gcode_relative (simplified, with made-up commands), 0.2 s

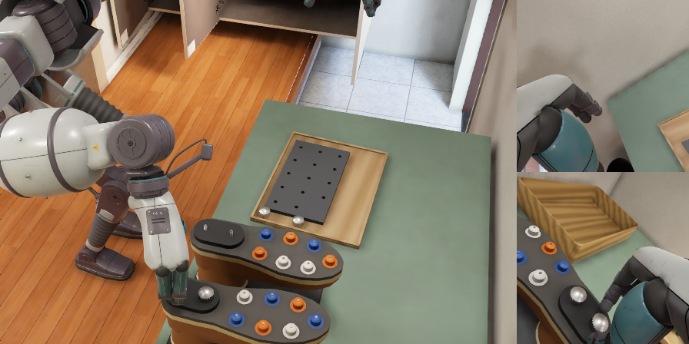R 623 -759 196, 1 0 -100, 42 -91 0, 17, tips 22 31 153, 23 84 154, 9 54 90. L 760 -24 346, 0 0 -100, -100 0 0, 119, tips 22 14 152, 30 -130 154, 6 -130 154. Base. Camera 922 -1332 1052, -19 70 -69, 97 26 0

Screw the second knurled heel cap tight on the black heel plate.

T1 G91 G1 X0.0 Y0.0 Z0.0 A0.0 B0.0 C0.0 S16.3
